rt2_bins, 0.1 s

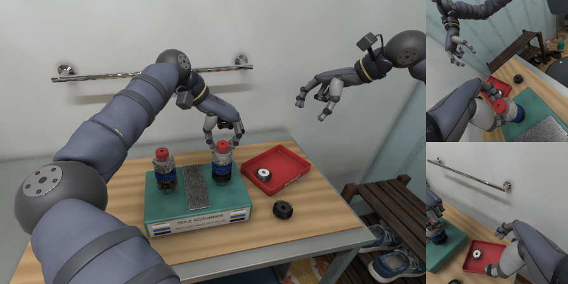R 577 -145 282, -5 43 -90, 99 11 0, 65, tips 15 7 124, 24 86 125, 7 86 125, -10 40 66, -21 39 59. L 570 108 224, 0 -1 -100, 17 99 -1, 35, tips 15 -22 125, 23 -71 126, 6 -72 126, -10 -40 66, -22 -39 59. Base. Camera 131 268 576, 77 -23 -60, -29 -96 0

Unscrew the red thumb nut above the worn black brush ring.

0 128 128 128 128 128 128 83 128 128 128 128 128 128 128 128 128 128 128 128 128 128 128 128 128 133 128 128 128 144 128 133 128 128 123 128 128 123 128 128 128 128 128 128 128 128 128 128
